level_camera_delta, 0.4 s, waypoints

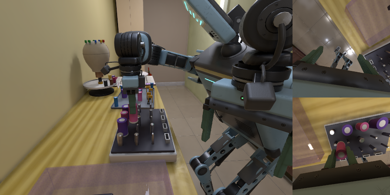R -52 228 468, 0 100 1, -5 -1 100, 31. L 165 194 217, 0 100 0, -69 0 73, 110. Base. Camera 414, -1 38 93, 100 2 0

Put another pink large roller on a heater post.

R510526470500499500497 L500500500500501500500 B500501500
